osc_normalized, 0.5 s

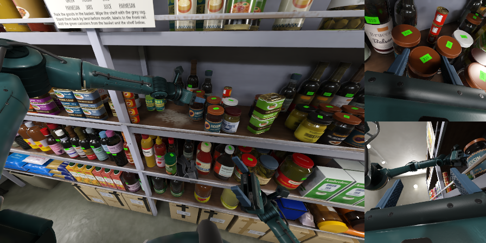R 364 -115 1083, 12 65 75, 98 -18 -1, 100. L 644 40 1204, 67 -61 -42, -67 -74 1, 63. Base. Head 10 35. Camera 116 15 1439, 81 14 -57, 17 -98 0

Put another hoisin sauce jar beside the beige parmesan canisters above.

[0.000, 0.000, 0.000, 0.000, 0.000, 0.000, -0.82, -0.026, 0.011, 0.227, 0.000, 0.000, 0.000, 0.03, 0.000, 0.000, 0.000, 0.000, 0.000]
